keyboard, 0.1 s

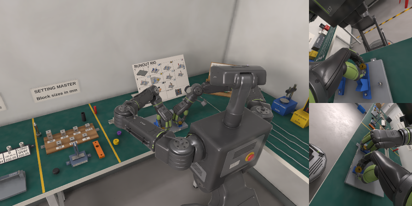R 173 835 1012, 0 100 0, -91 0 -42, 16, tips 14 31 124, 24 64 125, 6 61 124, -10 43 56, -22 42 51. L 71 834 953, 1 100 0, -75 1 67, 15, tips 16 -31 124, 24 -63 126, 6 -59 124, -10 -42 56, -22 -42 51. Base. Camera 882, 1 57 82, 100 -2 0

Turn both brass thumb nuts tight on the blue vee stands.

R> e7 x15 thumb 0 2 -1 index -1 -1 0 L> e5 x15 thumb 0 -1 0
